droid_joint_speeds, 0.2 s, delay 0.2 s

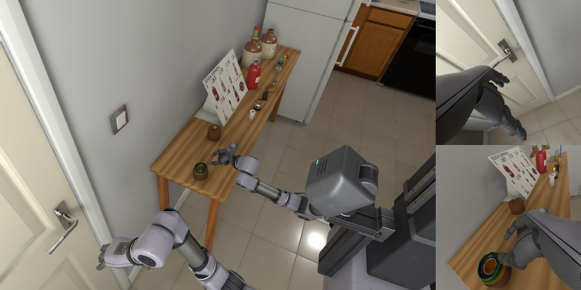R joints 7 26 109 -7 -69 113, 568 -461 871, 79 19 -59, 14 -98 -13, 16, tips 15 24 124, 22 68 125, 5 43 73, -11 40 66, -27 38 59. L joints 58 -19 89 -19 -110 0, 628 148 1061, 0 0 -100, -100 0 0, 96, tips 15 12 123, 26 -105 124, 5 -106 125, -16 -106 122, -40 -102 103. Torso joints 416. Base. Camera 352 398 1892, 16 -68 -72, -94 -32 9

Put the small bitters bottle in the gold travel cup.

[-0.33, 0.39, 0.13, -0.04, -0.45, 0.72, 0.80, 0.000, 0.000, 0.000, 0.000, 0.000, 0.000, 0.000, 0.000, 0.000, 0.000, 0.000, 0.000, 0.000, 0.000, 0.000, 0.00, 0.00, 0.00, 0.00, 0.00, 0.00, 0.00, 0.000, 0.000, 0.000, 0.000, 0.000, 0.000, 0.000, 0.000, 0.000, 0.000, 0.000, 0.000, 0.000, 0.000, 0.000, 0.000, 0.000, 0.000, 0.00]
